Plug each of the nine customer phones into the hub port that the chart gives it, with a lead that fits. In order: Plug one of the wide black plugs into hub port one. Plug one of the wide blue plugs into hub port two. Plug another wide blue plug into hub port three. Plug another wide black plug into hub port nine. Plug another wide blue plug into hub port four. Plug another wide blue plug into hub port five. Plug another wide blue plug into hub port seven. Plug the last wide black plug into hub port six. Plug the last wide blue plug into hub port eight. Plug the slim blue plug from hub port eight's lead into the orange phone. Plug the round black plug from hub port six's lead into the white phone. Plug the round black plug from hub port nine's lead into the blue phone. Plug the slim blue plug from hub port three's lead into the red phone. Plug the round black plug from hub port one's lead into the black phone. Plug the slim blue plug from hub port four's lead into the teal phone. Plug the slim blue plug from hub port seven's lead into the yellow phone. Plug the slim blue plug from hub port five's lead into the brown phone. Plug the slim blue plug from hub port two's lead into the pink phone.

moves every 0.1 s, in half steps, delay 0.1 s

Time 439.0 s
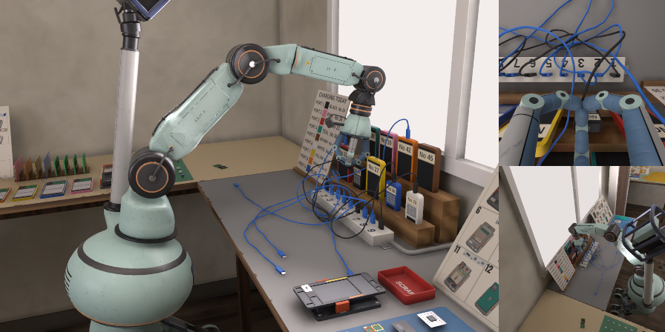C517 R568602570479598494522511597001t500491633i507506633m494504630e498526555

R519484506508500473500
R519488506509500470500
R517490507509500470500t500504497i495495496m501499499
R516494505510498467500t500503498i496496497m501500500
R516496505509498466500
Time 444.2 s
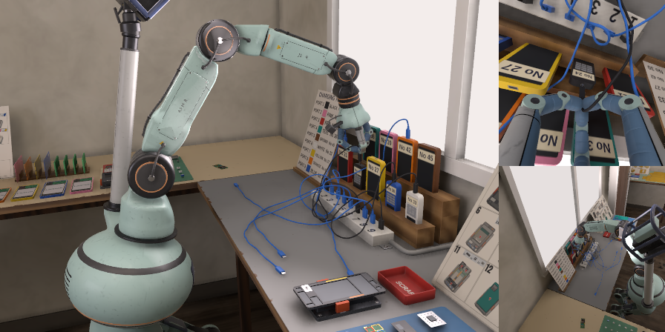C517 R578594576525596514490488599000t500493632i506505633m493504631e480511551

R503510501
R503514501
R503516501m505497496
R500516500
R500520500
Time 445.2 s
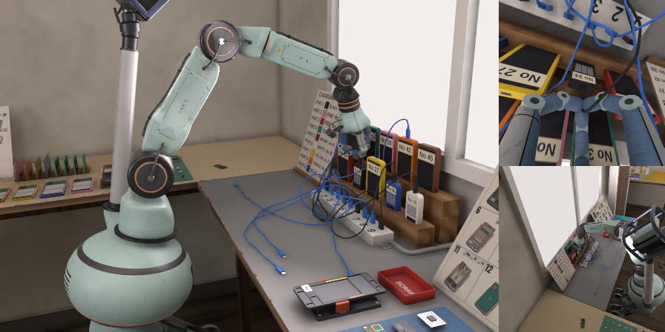C517 R578597576526596514490488599000t500493631i506506632m492504630e481512551

hold
R500510500
R500502500i493494495m506497498
R502502499t500502499i497496497m503498499
R502502499t500495500i503500499m497502501
Rt500491501i508503500m493504502
Rt500491501i509503500m493504502
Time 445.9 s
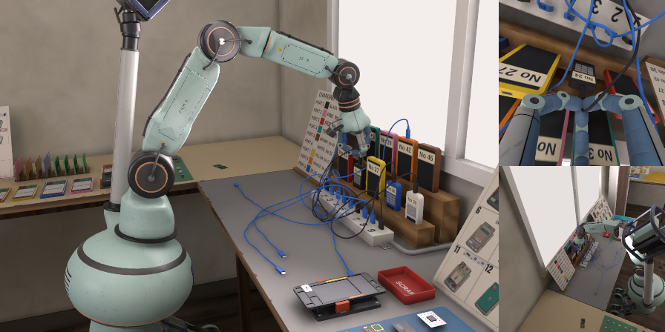C517 R578596576525596514490488599001t500492632i506505632m492504631e481512551

hold
Rt500498500i503501501
Ri500500501
R500500500500502500500
R500494500500510500500
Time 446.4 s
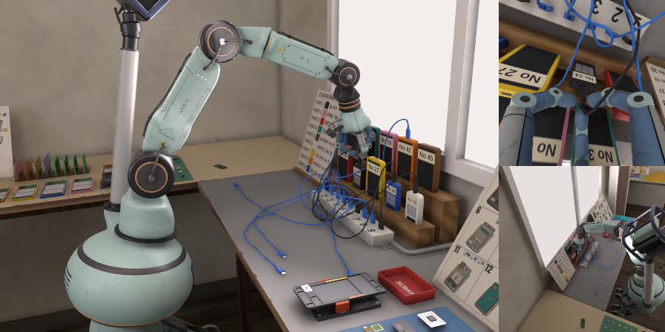C517 R578597576525596514490488599017t500483633i515508633m486508633e481512551

R500488500500520500500
R500478500500526500500
R497470499500528500500
R495458498500530500500
R492450498500528500500i500500499
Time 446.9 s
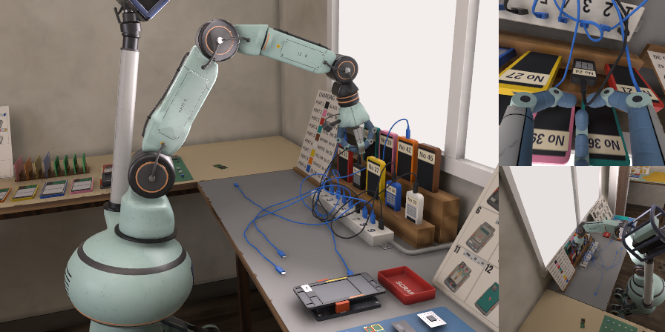C517 R578592575527596510508488599017t500483633i514508633m486508633e479511551

R495468498500516500500
hold
R500500500
hold
R497498499
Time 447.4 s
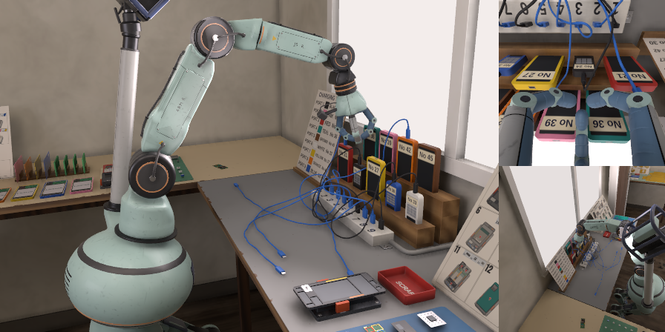C517 R577586575528596506521488597017t500483633i514508632m486508633e476509551

R488492495
R473486492500502500500
R449480485500506500500
R428478480500510500500
R412484475500516500500
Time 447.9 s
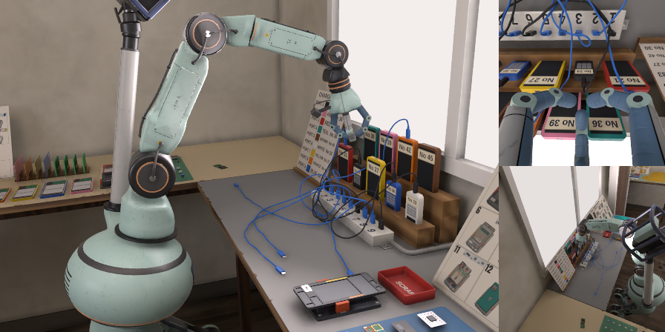C517 R571583573528596506523487597017t500483633i514508632m486508633e470506550

R403492473499522503500
R403498468499526503500
R411504462499526503500
R423512446499530503500
R441518432502532504500
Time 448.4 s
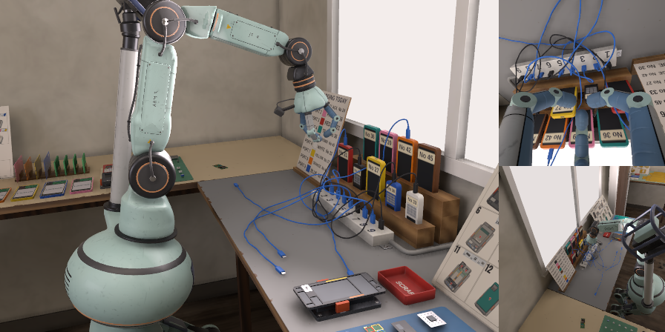C517 R546581564529596500542487590017t500483633i514508632m486508633e446498544

R461522419502534504500
R472526410499536503500
R475528407499536503500
R473528408499536503500
R472528406499536503500
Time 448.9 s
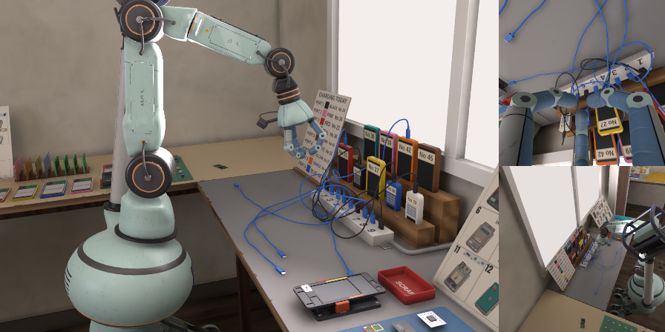C517 R534587541526596493569487571017t500483633i514508632m486508633e436498544

R471526404499536503500
R471526404499536503500
R468528403498536501500
R467530404498536501500
R468532406499536503500
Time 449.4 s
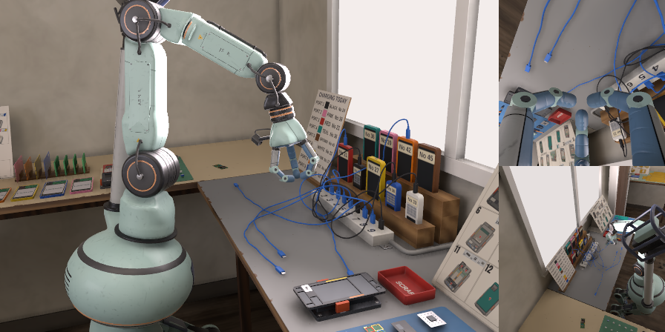C517 R526595515521597486589487544017t500483633i514508632m486508633e437498548

R469540410499536503500
R471552416500536500500
R470562428500536500500
R470572436499536503500
R473576446498532501500
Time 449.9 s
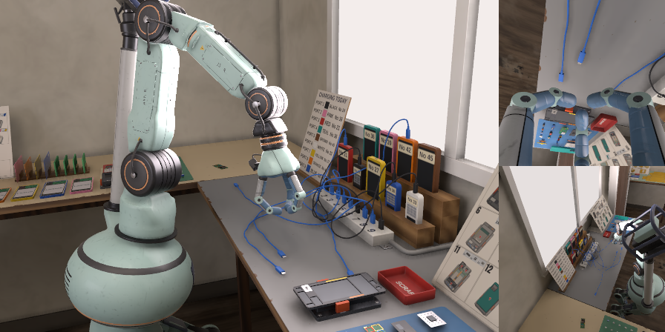C517 R517607491514597482599488511017t500483633i514508632m486508633e448499545

R477572458498524501500
R484556475500514500500
R492540489500508500500
R498520496
hold
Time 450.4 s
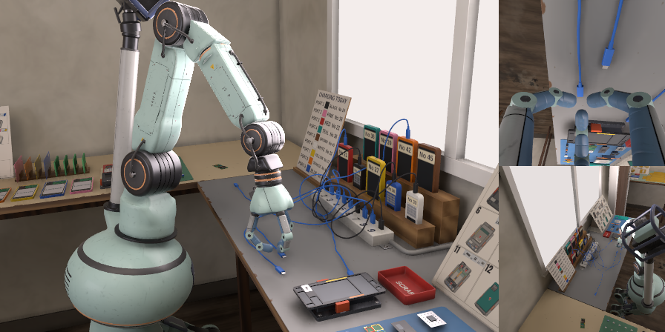C517 R511624482510597480599489491017t500483633i514508632m486508633e460502536

hold
hold
R501516497
R500534496500498500500
R500540496
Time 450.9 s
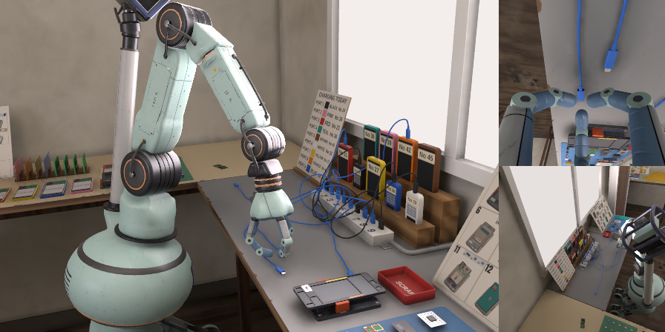C517 R511627481510597479599489491017t500483633i514508632m486508633e462502535

R499538498
R500528500
R501516502
hold
hold
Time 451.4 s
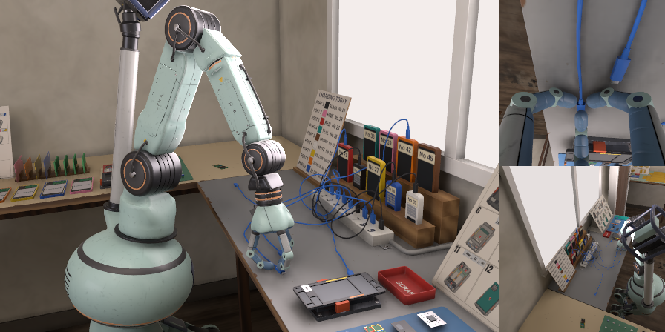C517 R511634481510597479599488492017t500484632i514508632m485508631e467504531

Rt500501500i499499500m501501501
Rt500503499i496498498m503499500
R498510501t500505498i494496496m506497498
R500512500t500504498i494497496
R498514501t500503499i496498498m505498499
Rm503499501
Ri497498499m501500502
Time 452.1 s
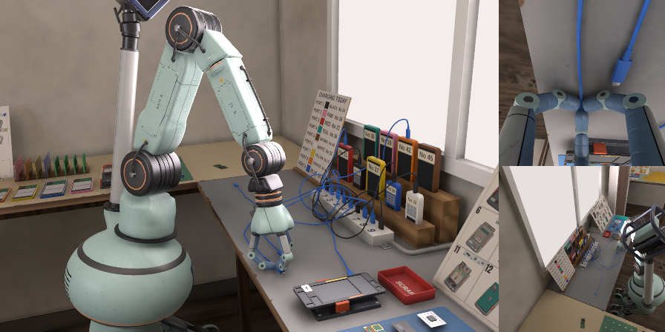C517 R511635481510597479599488492006t500488629i509506629m490505627e468505531

Ri497497499m500500503
R501508502
R501506502
R500506500
R500506500t500502500i497496498m501500503
R500504500
hold
R500502500t500503499i496496496
R500496500t500504499
R500488500i495495496
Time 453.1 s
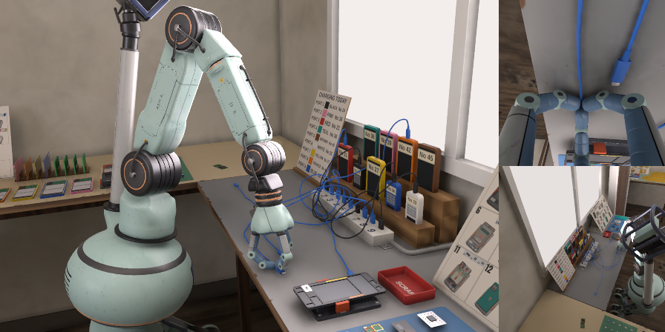C517 R511634481510597479599488492004t500489630i508505630m492504627e468504531

R500472500i496496497m500501503
R500460500t500502499i497498499m501500501
R500458500t500503499m501499500
R500462500
R500478500i496498498m501499500
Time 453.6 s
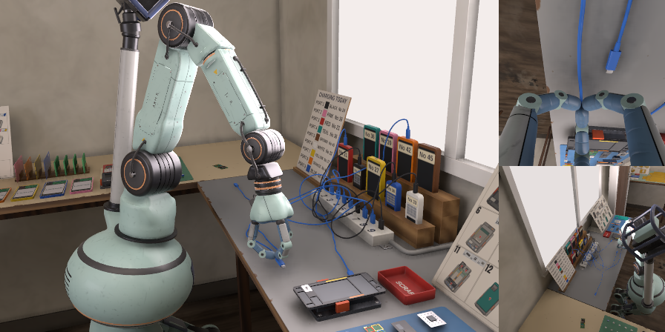C517 R511627481510597479599488492003t500490631i508505631m493504630e462502535

Ri497498499m500500501
Rt500501500
Rt500502499i497497498m501500500
R500498500
R500492500t500502499i498498498e500492500
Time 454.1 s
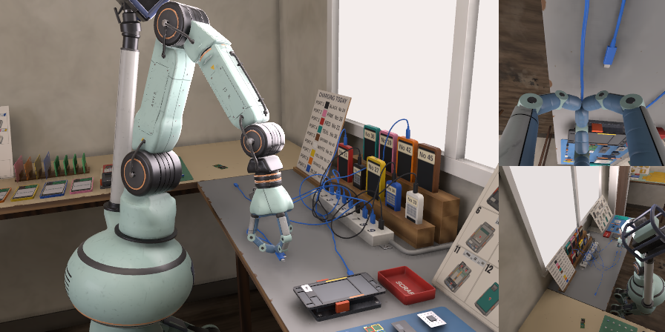C517 R511624481510597479599489492002t500490632i508505632m493504630e460502536

R500480500i497498498e499480498
R502468499t500503498i496497497m502499499e499468498
R502458499e496460500
R500448500e490458503
R501452502e492458502
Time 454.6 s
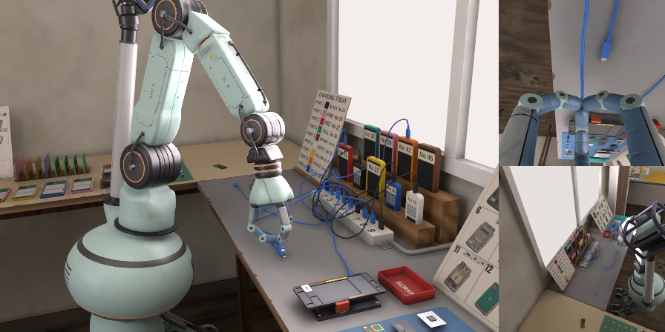C517 R512617481510597479599488492001t500491632i508505632m494504630e459495536

R501460502e499460498
R502462499e501458497
R502460499e501458497
R501460502e499458498
R501460502e501456497
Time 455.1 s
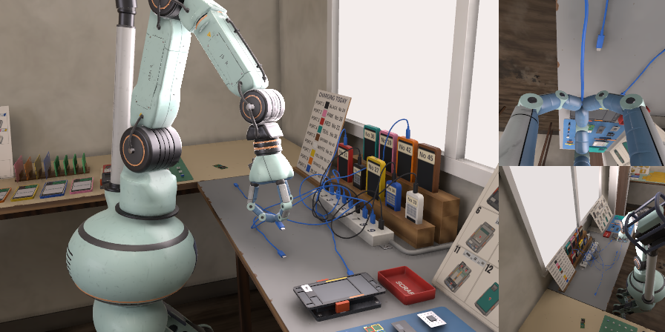C517 R512604481510597479599488492001t500491632i508505632m494504630e458484536

R502458499e500454496
R502464499500500500500e503454494
R501464502e502454492
R500462500e502452492
R497468499e505454488
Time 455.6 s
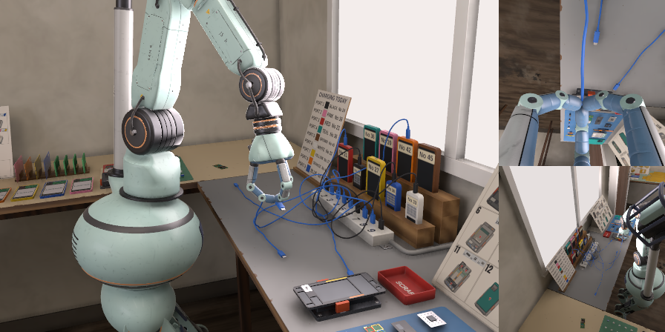C517 R512593481510597480599488492001t500491632i508505632m494504630e459472535

R497480499e510462485
R497496499
R495502498
hold
hold
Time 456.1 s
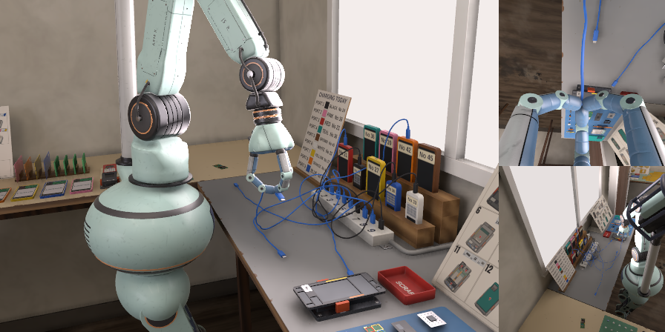C517 R512589481509597479599489492001t500491632i508505632m494504630e461464532

hold
hold
hold
R509496513501494502500
R520490533502486504500
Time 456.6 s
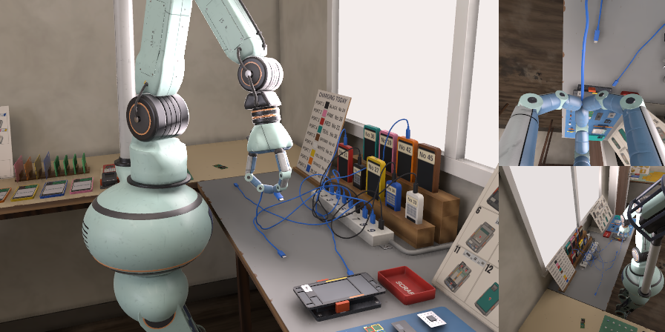C517 R511589481510597479599488492001t500491632i508505632m494504630e460464533

R537484555505478504500
R549482574507470505500
R554480582507466505500t500504498i495497496m502499499
R555478586508466507500i494496496m503498499
R557478585508466507500t500505497m503498498
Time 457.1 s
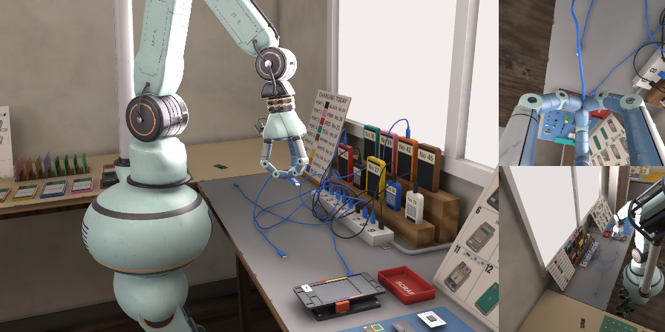C517 R522585497509598485599493514001t500491632i508505632m494504630e460464537

R557480585510464506500i493495495m504498498
R558480587510464506500t500505497
R557480585510466506500
R555480586508464507500
R554482584507464508500
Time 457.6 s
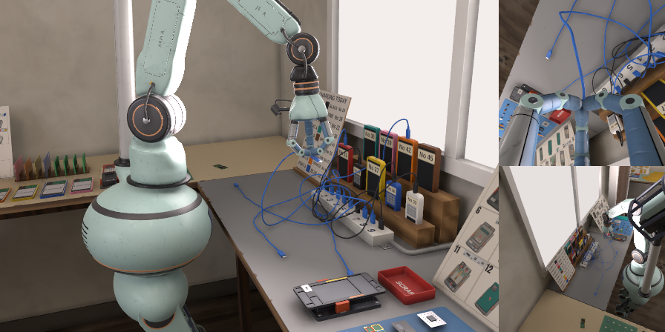C517 R537579521506600494589497545001t500491632i507505633m494504630e465465540

R554484584505464509500
R554486584505464509500
R553488585503464510500
R552488583503464510500
R552486583503464510500
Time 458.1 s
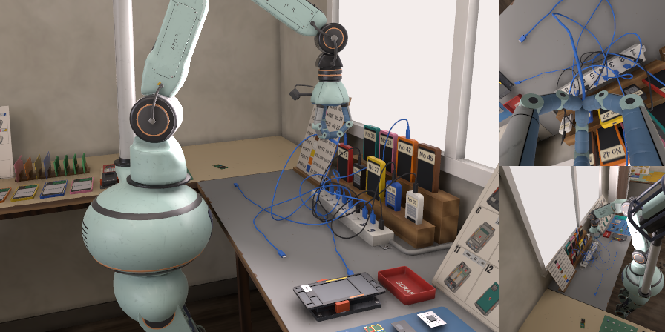C517 R551575544498600498569503572001t500491632i507505633m494504630e476469544

R552486583503464510500
R552488583503466510500
R553488585502466508500
R553492581502466508500
R554496580502470508500
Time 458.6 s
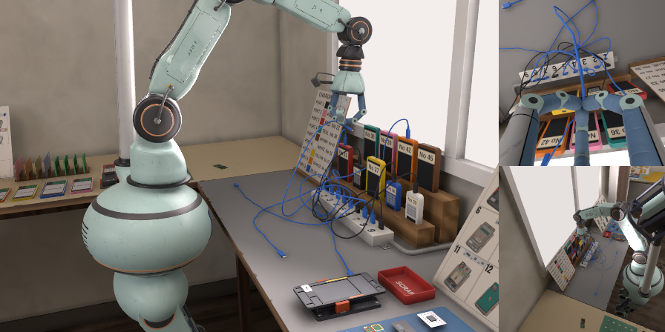C517 R565571568489599497540507591001t500491632i507505633m494504630e491478553

R555510568503478505500
R553524556502488504500
R545532537501494502500
R535534519
R527520508503500494500
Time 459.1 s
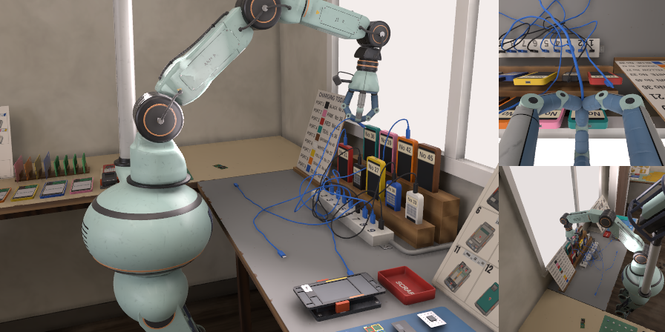C517 R578575585484599495522509597001t500491632i507505633m494504630e507494562

R524504507504500486500t500504498i495496496m502499499
R521492505506500478500
R519488506509500470500
R519488506510500467500t500503498i496497497m501499499
R518494504510500467500m501499500
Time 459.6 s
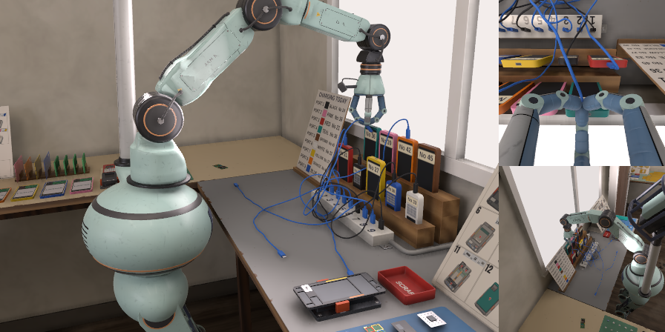C517 R586576587499600500523500597001t500491633i508506633m494504630e505492562

R518496504509500466500t500503498
R516496505509500466500
R514496506510500472500
R514498504507500476500
R508500502505500484500
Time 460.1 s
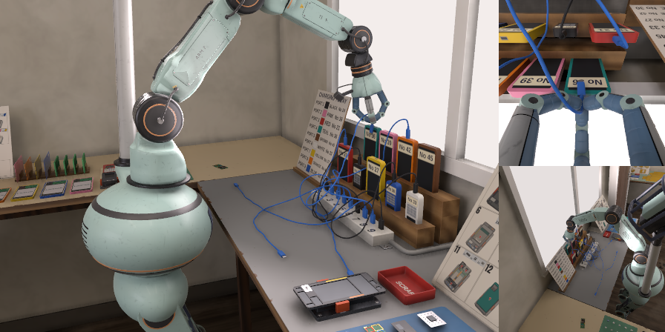C517 R591575589529595509521485597001t500491633i508506633m494504631e496483559

R498498501
R489490497501500502500
R486480496498500505500
R492470498497500506500
R503466501498500508500
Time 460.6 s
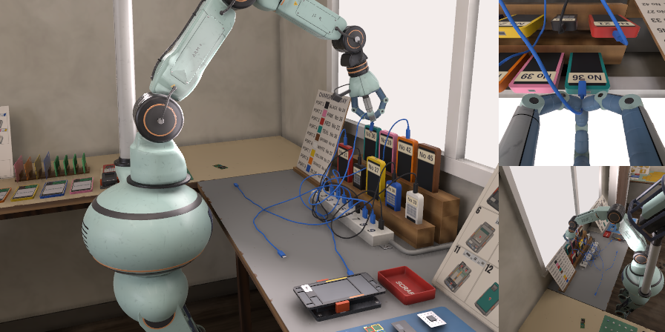C517 R590572589534594510520482596000t500492632i507504632m493504632e492480558

R511472503498500508500
R513486502498500505500
R508494502499500503500
R503498501
hold
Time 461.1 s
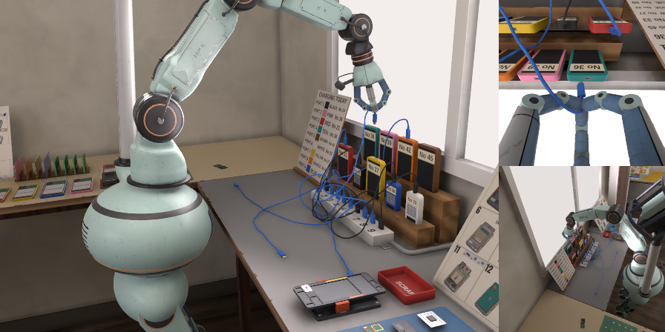C517 R592566589529595509521485597000t500492632i506504632m493504632e494481558

hold
hold
hold
hold
Rt500503499i496497498m503499498
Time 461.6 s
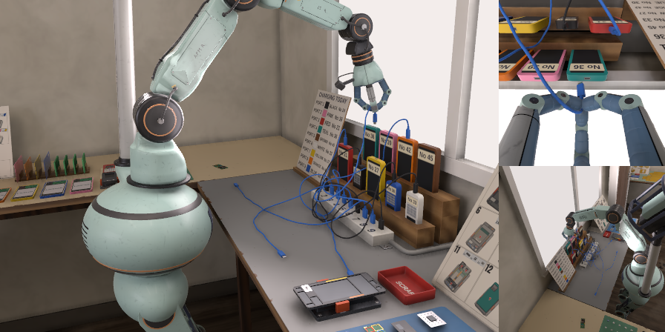C517 R592567589529595509521485597000t500492632i506504632m493504632e494481559

R500500500500502500500t500505497i493495495m506497495
R501500502500512500500t500507496i491494493m509495493
R499500503500524500500i490494493
R498500505500532500500
R498498505500536500500t500507495
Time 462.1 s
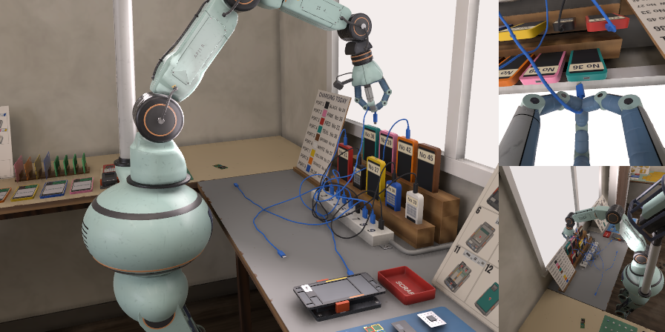C517 R592567589529595505533485593000t500493632i506504632m493504632e494482559

R500498504498534501500m509495493
R502500504500528500500
R501500502500516500500
hold
hold
